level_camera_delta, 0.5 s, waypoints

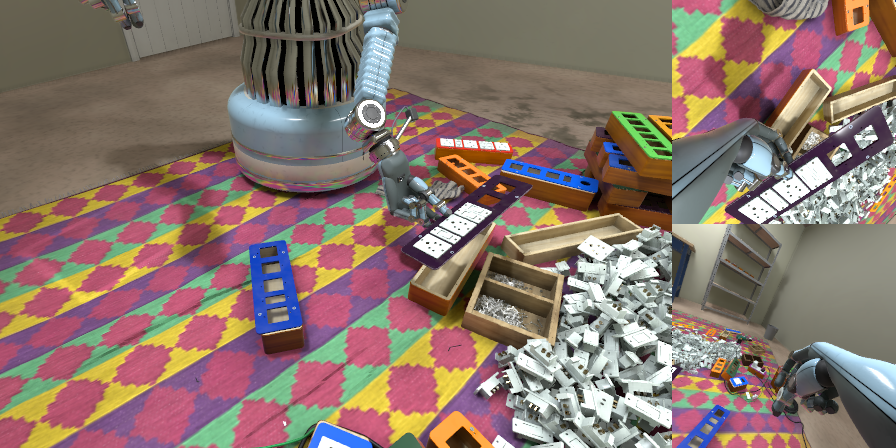R -317 96 664, 28 95 -14, 24 -21 -95, 25, tips 16 68 127, 26 110 127, 7 110 127, -10 63 72, -20 60 62. L 214 434 606, 66 -7 -75, -15 -99 -4, 0, tips 17 -84 125, 25 -96 127, 8 -97 127, -10 -65 58, -22 -63 51. Camera 591, 0 60 80, 100 0 0

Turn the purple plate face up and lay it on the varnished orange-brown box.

R500500500500500500501t500500500i500500500m500500500r500500500l500500500 L506545523510470534500t503485493i498511496m498511496r500499500l501500500
